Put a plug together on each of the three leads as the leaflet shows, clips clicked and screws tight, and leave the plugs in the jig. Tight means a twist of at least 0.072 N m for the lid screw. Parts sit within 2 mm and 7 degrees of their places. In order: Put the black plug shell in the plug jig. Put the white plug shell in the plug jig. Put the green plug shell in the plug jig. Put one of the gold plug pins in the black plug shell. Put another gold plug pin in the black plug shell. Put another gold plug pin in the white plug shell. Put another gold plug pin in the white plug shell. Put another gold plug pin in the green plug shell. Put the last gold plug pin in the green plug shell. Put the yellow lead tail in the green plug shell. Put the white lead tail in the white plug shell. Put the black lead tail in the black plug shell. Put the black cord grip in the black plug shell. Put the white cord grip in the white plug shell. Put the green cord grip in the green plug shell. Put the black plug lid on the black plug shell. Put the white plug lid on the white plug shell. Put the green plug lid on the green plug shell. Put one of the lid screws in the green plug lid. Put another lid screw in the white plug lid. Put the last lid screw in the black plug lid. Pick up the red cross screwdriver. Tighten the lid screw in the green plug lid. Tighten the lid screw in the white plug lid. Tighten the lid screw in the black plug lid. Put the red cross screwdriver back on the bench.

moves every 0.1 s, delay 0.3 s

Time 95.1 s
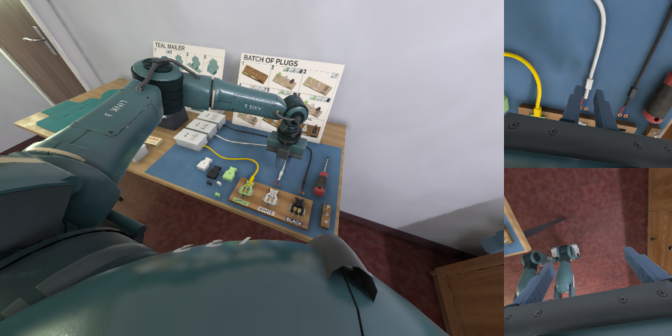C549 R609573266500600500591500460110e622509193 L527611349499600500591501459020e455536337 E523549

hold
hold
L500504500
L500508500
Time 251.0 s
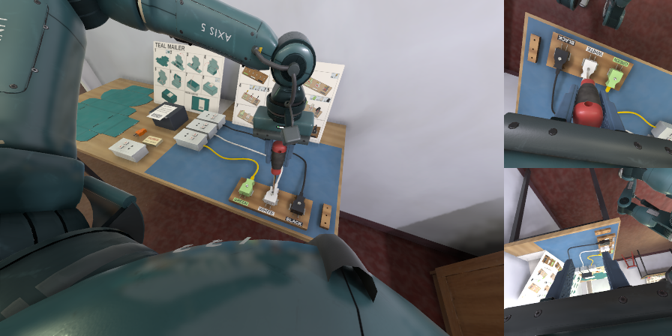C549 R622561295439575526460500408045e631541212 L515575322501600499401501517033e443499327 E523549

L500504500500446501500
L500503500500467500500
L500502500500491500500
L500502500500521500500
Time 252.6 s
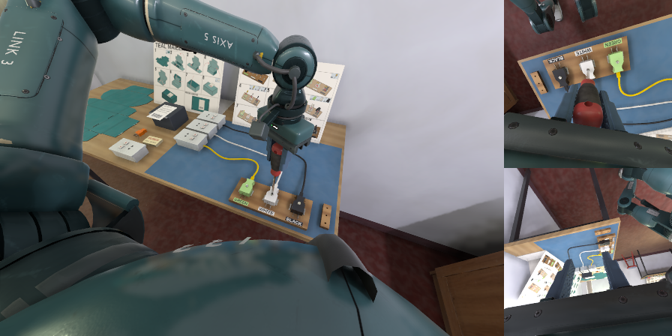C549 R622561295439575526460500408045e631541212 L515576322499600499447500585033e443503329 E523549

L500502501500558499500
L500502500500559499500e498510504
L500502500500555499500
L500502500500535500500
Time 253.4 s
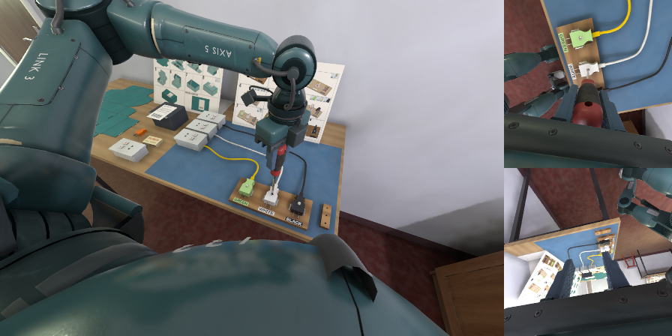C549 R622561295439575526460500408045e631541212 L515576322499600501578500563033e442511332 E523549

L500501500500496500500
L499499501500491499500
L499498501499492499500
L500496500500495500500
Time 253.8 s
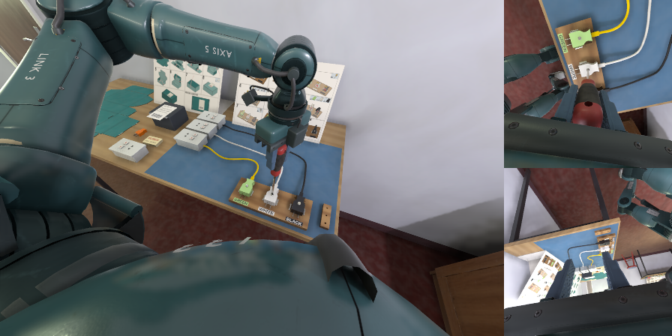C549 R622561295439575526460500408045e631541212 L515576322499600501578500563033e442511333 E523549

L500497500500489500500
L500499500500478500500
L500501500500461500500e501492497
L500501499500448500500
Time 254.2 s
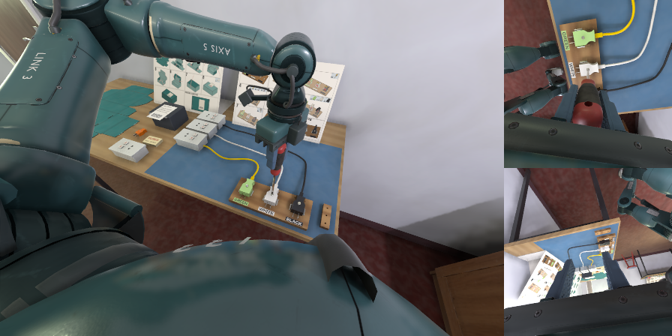C549 R622561295439575526460500408045e631541212 L515575322499600501570500572033e441511332 E523549

L500500499500443500500
L500500499499441500500e502486494
L501499500499441500500
L501499500500442500500
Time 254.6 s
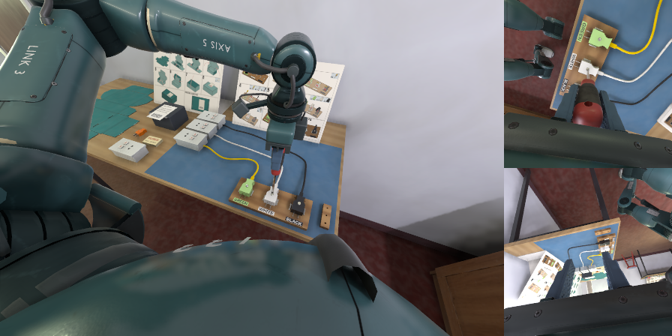C549 R622561295439575526460500408045e631541212 L515576322499600500515500599033e441508331 E523549

L500500499500441500500
L500500499500441500500
L500500500499441500500e504485492
L501499500499441500500
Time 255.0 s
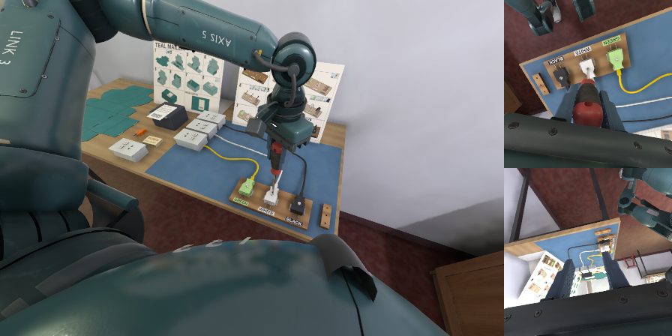C549 R622561295439575526460500408045e631541212 L515576322500600499435500576033e442503329 E523549

L501499500500441500500
L501500499500441501500
L500502500499441500500e509483488
L500504500499445500500
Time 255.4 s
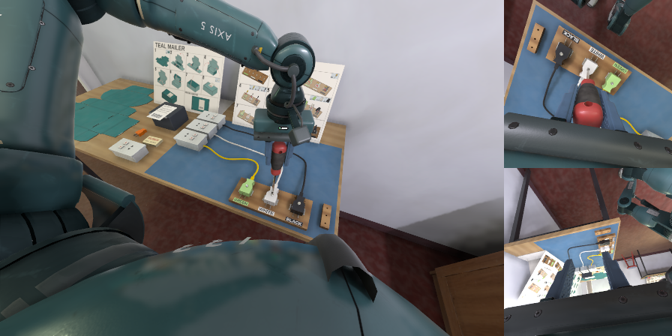C549 R622561295439575526460500408045e631541212 L515576322501600499400501499033e443497326 E523549

L500503500500465500500
L500502500500491500500
L500502500500522500500
L500502500500547500500
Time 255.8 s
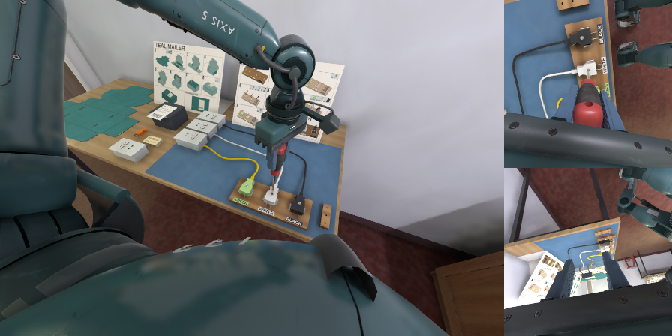C549 R622561295439575526460500408045e631541212 L515576322501600500432501427033e446490321 E523549

L499502500500559500500
L499502501500562500500
L499502501500561500500
L499502501500561500500
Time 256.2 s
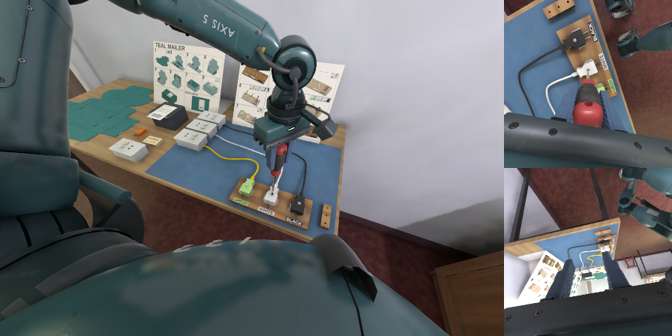C549 R622561295439575526460500408045e631541212 L515576322501600500409500459033e446492323 E523549

L499502501501562499500e496514507
L499502501501557499500
L500502501500537499500
L500502501500516500500
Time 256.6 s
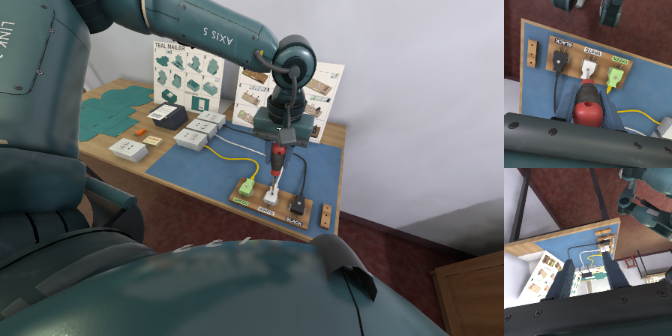C549 R622561295439575526460500408045e631541212 L515576322500600499410500545033e443500327 E523549

hold
L500502500
hold
L500501500501496499500
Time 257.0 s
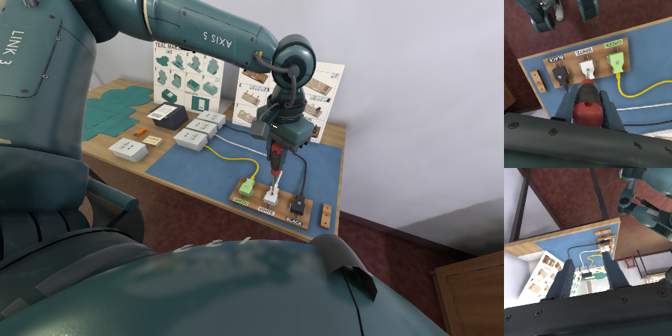C549 R622561295439575526460500408045e631541212 L515576322499600499437501578033e443503329 E523549

L499499499501491499500
L500498500500492500500
L500496500500495500500
L500497500500489500500
L500499500500478500500
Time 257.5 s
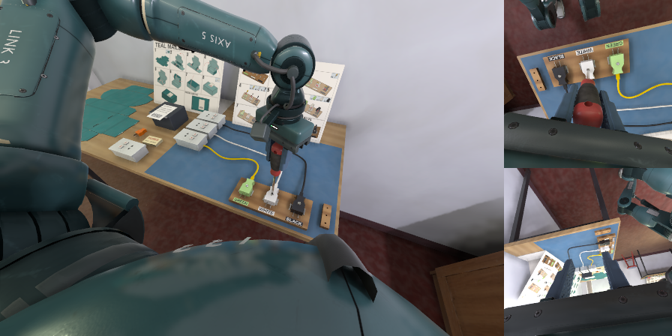C549 R622561295439575526460500408045e631541212 L515576322500600500432500574033e442502329 E523549

L501500500500465500500e503490495
L501500500500456500500
L501500499500451500500
L501500500499450500500
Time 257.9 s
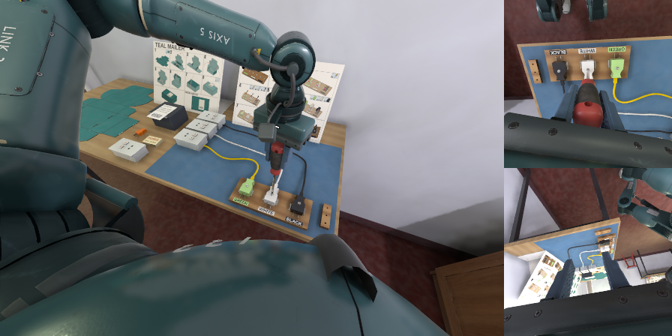C549 R622561295439575526460500408045e631541212 L515575322500600499419500559033e442501328 E523549

L501500500499451500500e505485491
L501500501500451500500
L501502500500450500500
L500504500500453500500
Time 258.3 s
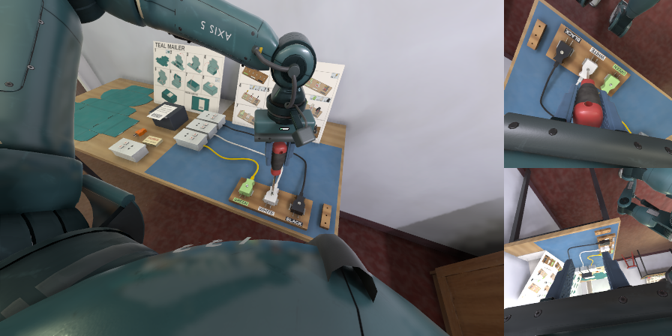C549 R622561295439575526460500408045e631541212 L515575322501600499400501495033e444496325 E523549

L500503500500470500500
L500502500500493500500
L500502500500522500500
L499502500500545500500
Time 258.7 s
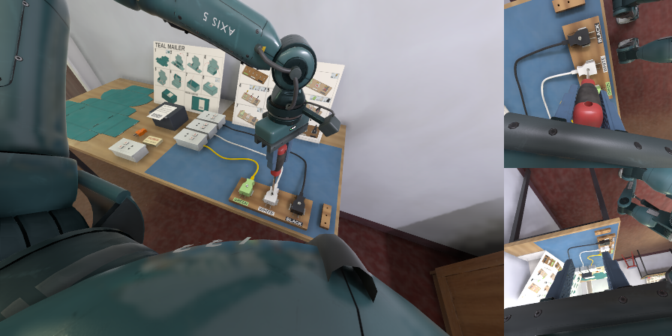C549 R622561295439575526460500408045e631541212 L515576322501600500428501430033e446490321 E523549

L499502500500555500500
L499502500500558500500
L499502500500559500500e495515509
L499502501500559500500
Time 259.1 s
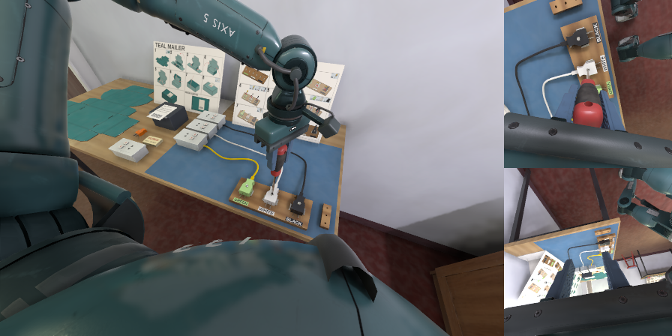C549 R622561295439575526460500408045e631541212 L515576322501600500415501447033e446492323 E523549

L499502501500559500500
L498502501500559499500
L498502501500560499500e496513506
L499502500501561499500
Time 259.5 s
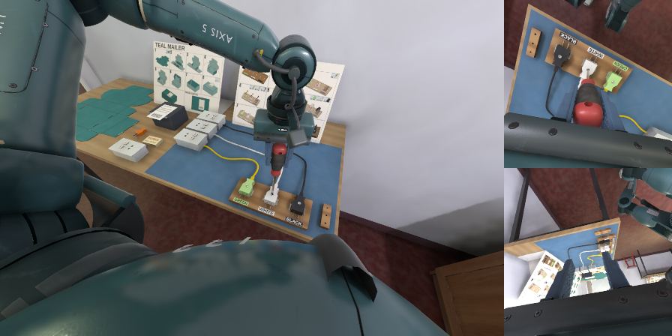C549 R622561295439575526460500408045e631541212 L515576322500600499404500527033e443499327 E523549

L500502500501560500500
L500502501500560500500
L500502501500561500500e498512505
L500501501500560499500
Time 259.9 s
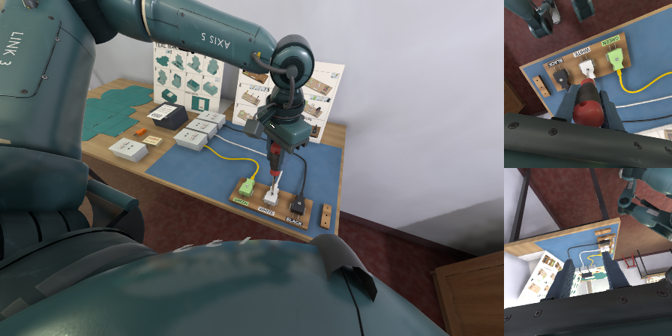C549 R622561295439575526460500408045e631541212 L515576322500600499455500589032e442504329 E523549

L500501501500559500500
L500501501500554500500
L501501500500536500500e499505502
hold
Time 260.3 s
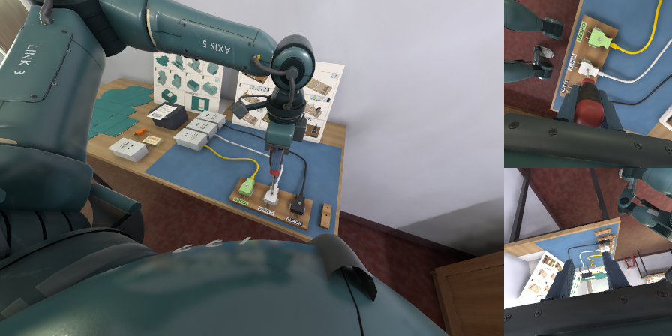C549 R622561295439575526460500408045e631541212 L515576322499600500537500593030e441509332 E523549

L500501500
L500501500499503500500
hold
hold
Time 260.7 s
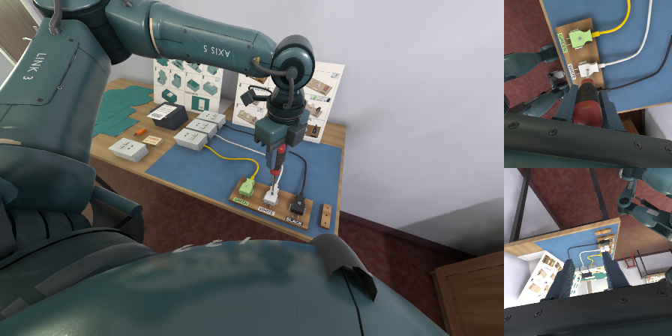C549 R622561295439575526460500408045e631541212 L515576323499600501577500564032e441511332 E523549

L500501499500501500500
L500501499500499500500
L500501499500497500500
L500501499500495500500
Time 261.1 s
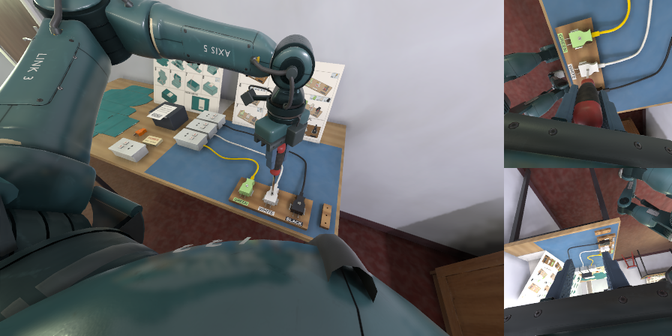C549 R622561295439575526460500408045e631541212 L515576323499600500577500564032e441511332 E523549

L500501499500495500500
L500501500500496500500
hold
L501500500
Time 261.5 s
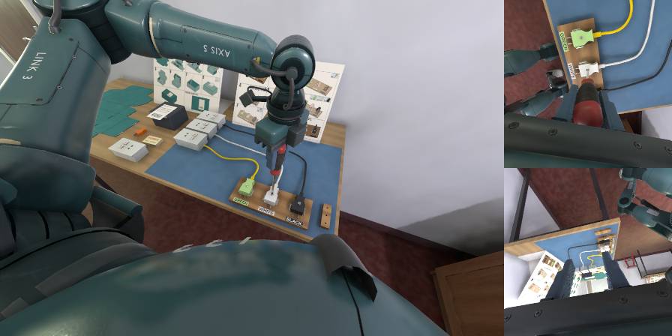C549 R622561295439575526460500408045e631541212 L515576322499600501573500568032e441511332 E523549

L501495500
L502490499500498500500
L503490499500489500500
L504495498500479500500
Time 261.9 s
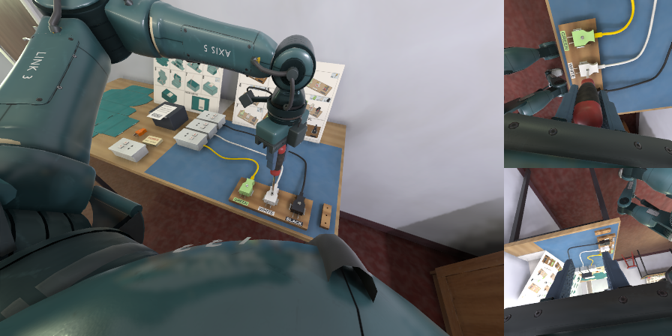C549 R622561295439575526460500408045e631541212 L515576322499600501572500570032e442511332 E523549

L506498498500468500500e507490497
L509498497500459500500
L510498495500453500500
L511499495500450500500
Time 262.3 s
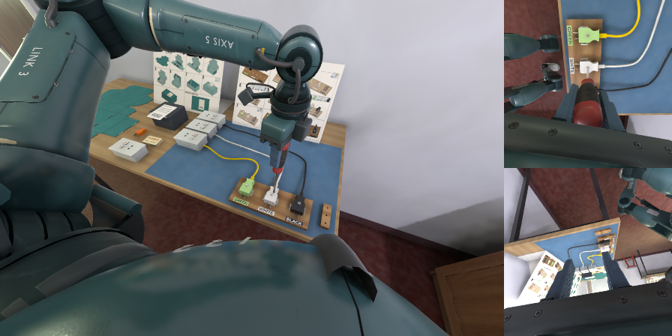C549 R622561295439575526460500408045e631541212 L516573322499600501555500583032e443509332 E523549

L511499495500449500500e513487494
L512499495500449500500e513485493
L512498495500449500500e512485492
L511498495500449500500e512487492
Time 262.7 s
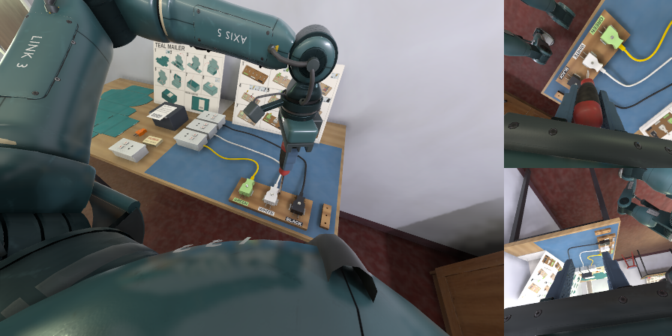C549 R622561295439575526460500408045e631541212 L521573320498600500489500599032e447505330 E523549

L511499495500449500500e512487492
L511499495500449500500e512486491
L512498495499449500500e513485489
L511498495499449500500
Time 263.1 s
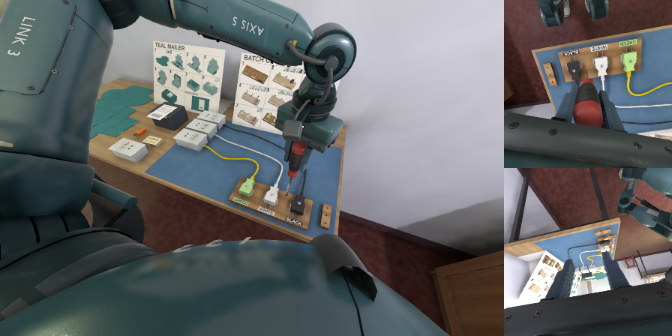C549 R622561295439575526460500408045e631541212 L525572318499600499424499565032e453499327 E523549

L511499496500449500500
L511499496500451500500
L510499496500457500500
L508499496500464500500
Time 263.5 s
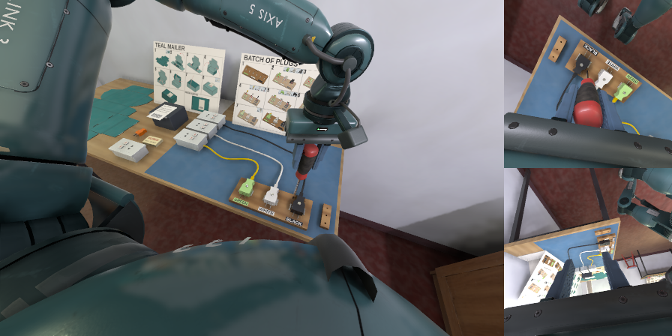C549 R622561295439575526460500408045e631541212 L530572316500600498400500496032e459493322 E523549

L506499497500473500500
L504499499500482500500
L502499500500491500500
hold
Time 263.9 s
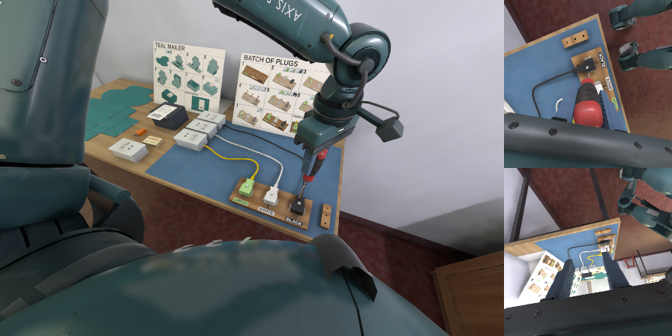C549 R622561295439575526460500408045e631541212 L534572314501600499420500440032e464487317 E523549

hold
L499504500
L499508500
L500509500
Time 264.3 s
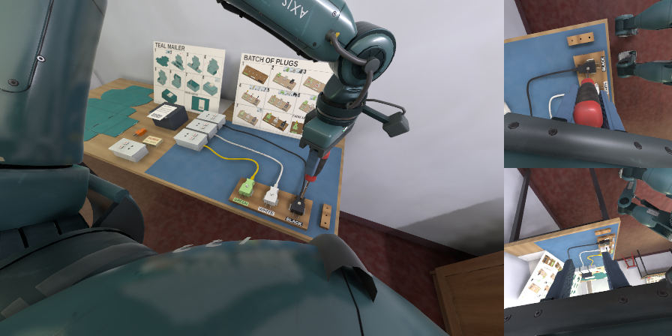C549 R622561295439575526460500408045e631541212 L535572314501600499427500431032e465486315 E523549

L500507500
L500506500
L500505500500504500500
L500503500500523500500
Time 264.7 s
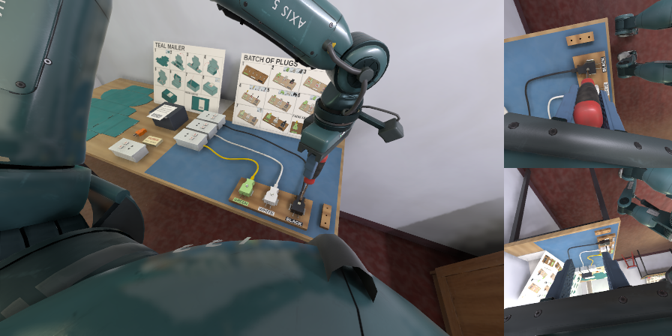C549 R622561295439575526460500408045e631541212 L535575314501600499427500431032e466487316 E523549

L499502500500543500500
L499501500500553500500
L499501500500555500500
L499501500500556500500e497515511
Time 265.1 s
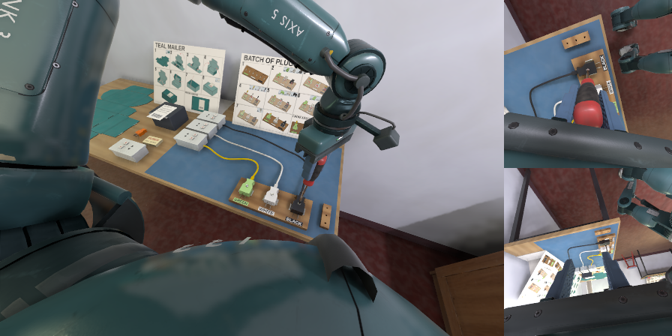C549 R622561295439575526460500408045e631541212 L535576314501600499414500450032e466489318 E523549

L499501500500556500500
L499501500500556500500
L499501501500556500500
L499501501500556500500
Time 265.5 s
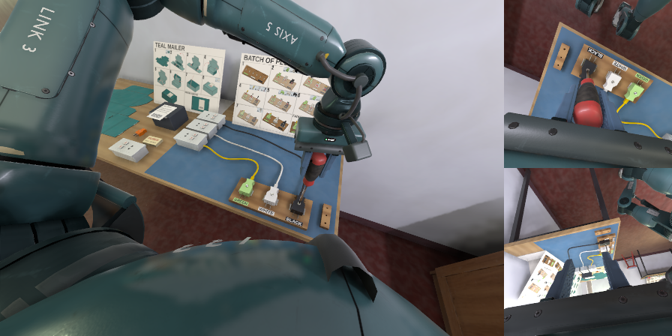C549 R622561295439575526460500408045e631541212 L534576314500600499404500528032e464496323 E523549

L499501501500556500500e499513507
L500501501501556500500
L500501501501556500500
L500501501500555500500
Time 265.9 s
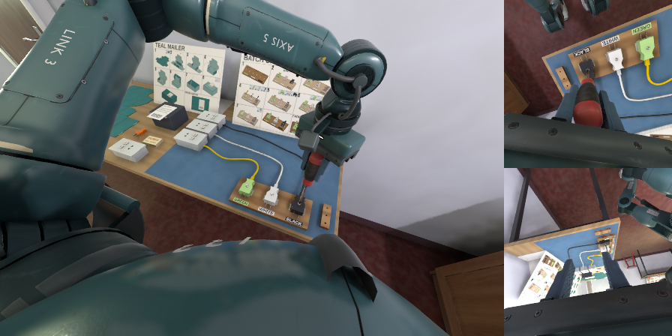C549 R622561295439575526460500408045e631541212 L534576314499600499454500589032e463502327 E523549

L500501501500555500500e498511505
L500501501500555500500
L500501500501556500500
L500501500500556500500
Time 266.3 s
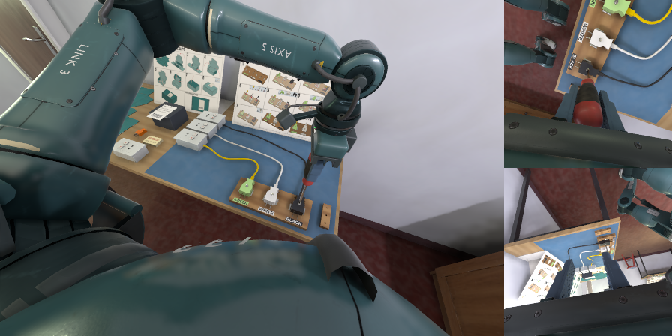C549 R622561295439575526460500408045e631541212 L534576314498600501534500594032e463508330 E523549

L500501501500556500500e498510504
L500501501500555500500
L500501500500555500500
L500501500500555500500e498509503
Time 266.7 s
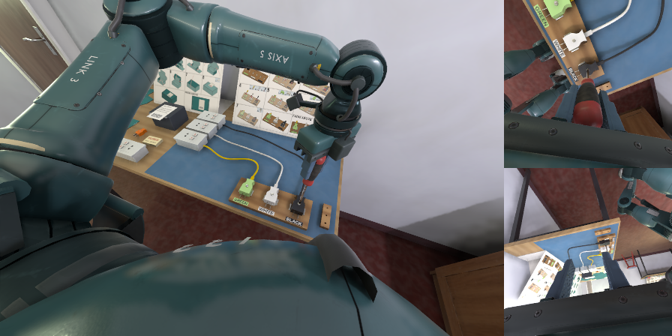C549 R622561295439575526460500408045e631541212 L535576314499600502592500539032e462512332 E523549

L500501500500556500500
L500502500501555500500
L501502500501552500500
L500502500500533500500
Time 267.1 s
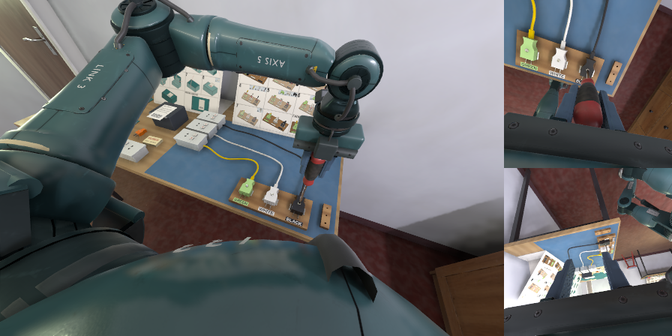C549 R622561295439575526460500408045e631541212 L535576314501600501592500460032e462516333 E523549

L500502500500513500500
hold
hold
L500501500500494500500
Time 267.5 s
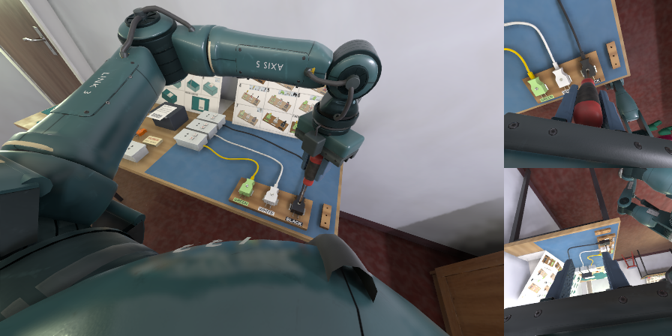C549 R622561295439575526460500408045e631541212 L535576314502600501553500415032e461520334 E523549

L499499499501488500500e498494499
L499498499501480500500
L500497499500473500500
L500498500500461500500
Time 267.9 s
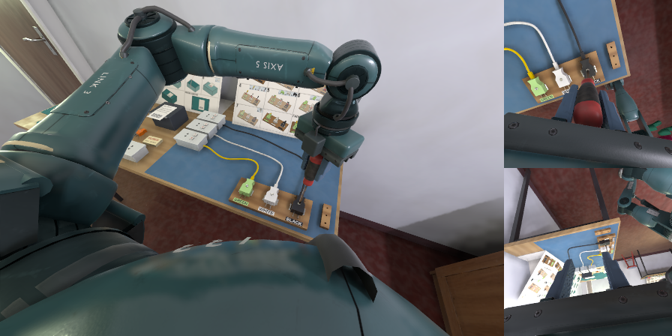C549 R622561295439575526460500408045e631541212 L535576314502600501557500418032e461520334 E523549

L500499500500450500500e502487496
L500499499500444500500
L500499499500443500500
L500500500499443500500
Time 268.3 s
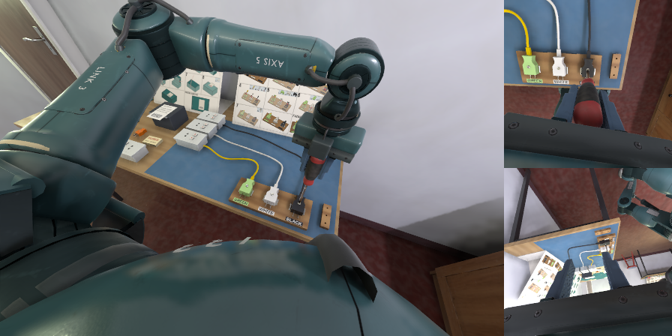C549 R622561295439575526460500408045e631541212 L535575314501600503588500453032e461517333 E523549

L500500501499443500500
L501499500500443500500e502487495
L501499500500443500500
L500499500500443500500
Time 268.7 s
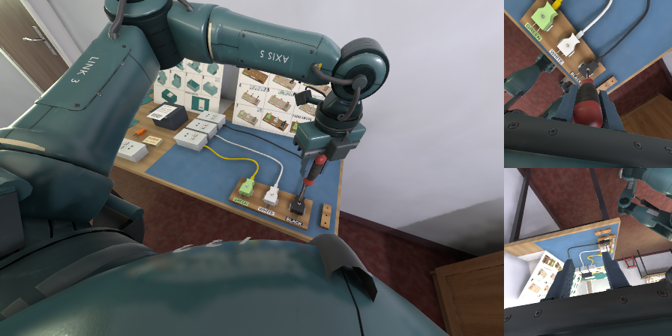C549 R622561295439575526460500408045e631541212 L535575314499600502594500534032e462513332 E523549

L500500500500444500500
L500500500500444500500e502488494
L500500500500443500500
L500500501500442500500
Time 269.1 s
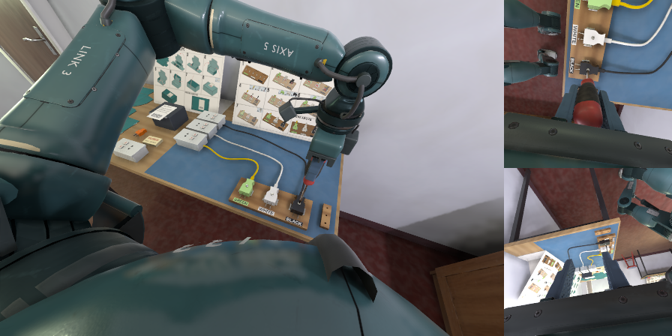C549 R622561295439575526460500408045e631541212 L535575314498600501538500592032e463508330 E523549

L500500501500443500500
L500500500499444500500e501485492
L500499500499444500500
L500499500500443500500
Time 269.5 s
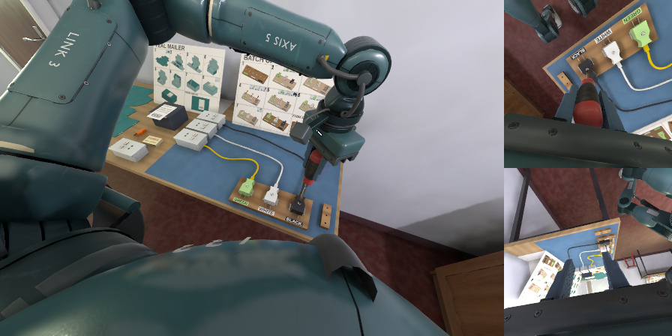C549 R622561295439575526460500408045e631541212 L535575314498600499456500590032e464503328 E523549

L500500500500442501500
L499500500499443501500
L499500500499443500500
L500502500500443500500e504481485
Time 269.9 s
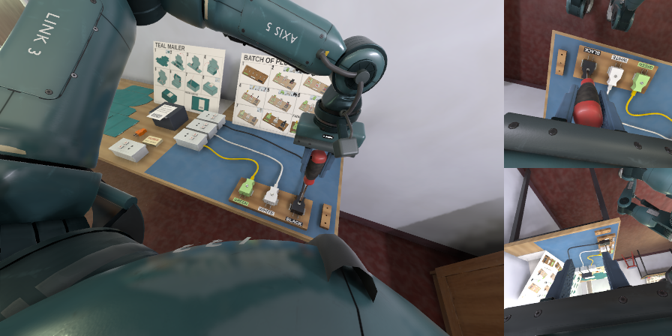C549 R622561295439575526460500408045e631541212 L535575314499600498404500528032e464497324 E523549

L500503500500447500500
L500502500500466500500
L500501500500491500500
L500501500500521500500
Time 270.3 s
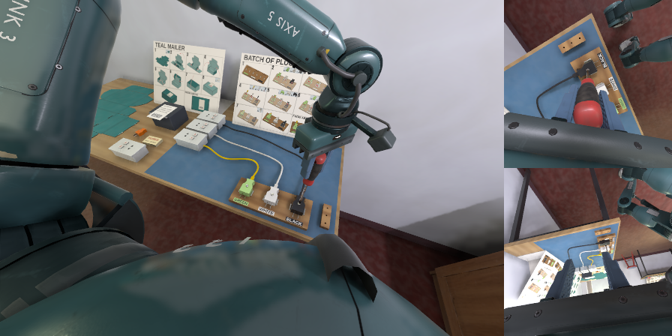C549 R622561295439575526460500408045e631541212 L535576314502600498415500448032e465491319 E523549

L500501500500544500500
L500502501500554500500
L500502501500555500500
L500502500500557500500
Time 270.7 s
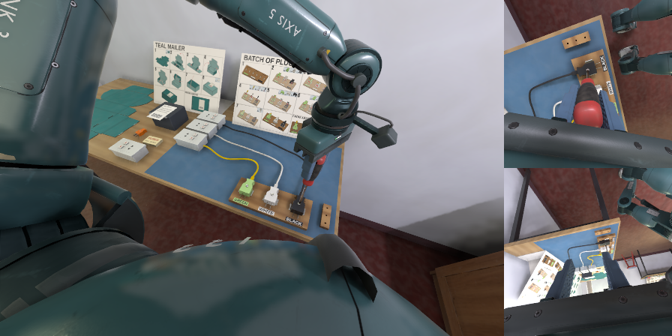C549 R622561295439575526460500408045e631541212 L534576314502600498414500449032e466489318 E523549

L500502500501557500500
L500502500501556500500e499513508
L500502500500557500500
L500502500500556500500
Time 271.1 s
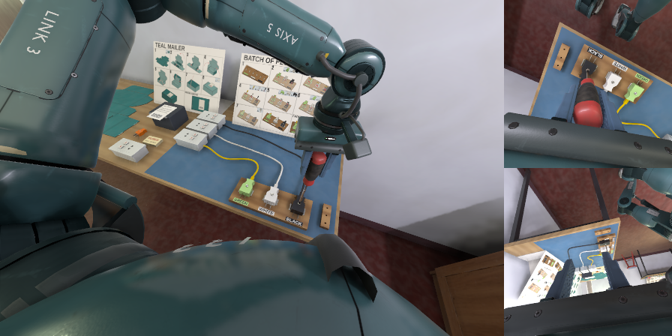C549 R622561295439575526460500408045e631541212 L535576314499600497404500527032e464497324 E523549

L499502500500556500500
L499502500500557500500
L500502500500557500500e499512506
L500502500500556500500
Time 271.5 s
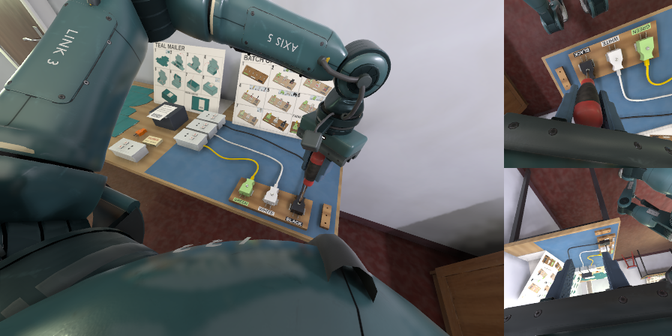C549 R622561295439575526460500408045e631541212 L535576314497600499454499589032e464502327 E523549

L499501500500556500500
L499501501500556500500
L499501501500557500500e497509504
L500502500500556500500
